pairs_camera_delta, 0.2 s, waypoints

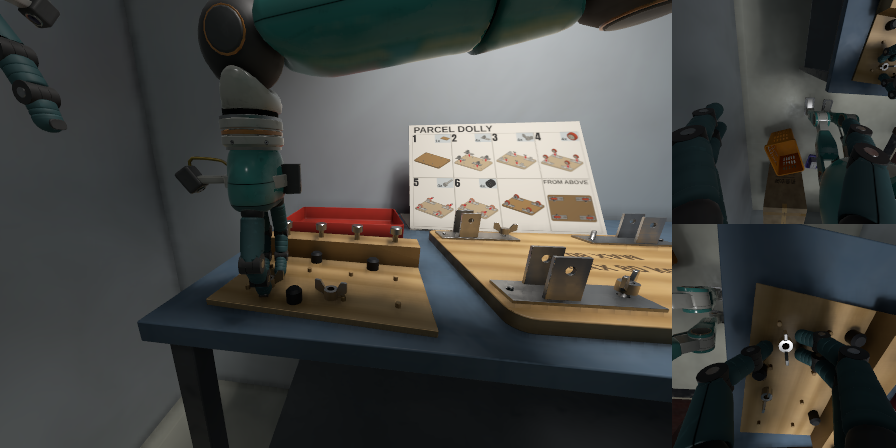R -85 62 278, 0 95 31, -6 -31 95, 23, tips 0 -21 145, 12 20 147, -12 19 146. L -324 -98 202, -1 97 26, 99 4 -12, 126, tips 0 75 145, 12 -74 147, -12 -74 147. Base. Camera 156, 0 -97 -25

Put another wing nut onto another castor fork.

R: position x=+0 y=+2 z=+1 rotation rx=+0.0 ry=+0.0 rz=+0.0 grip=+1 thumb thumb_x=+0 thumb_y=-1 thumb_z=+0 middle middle_x=+0 middle_y=+1 middle_z=+0 | L: position x=+0 y=+0 z=+0 | base forward=+0 left=+0 turn_left=+0.0
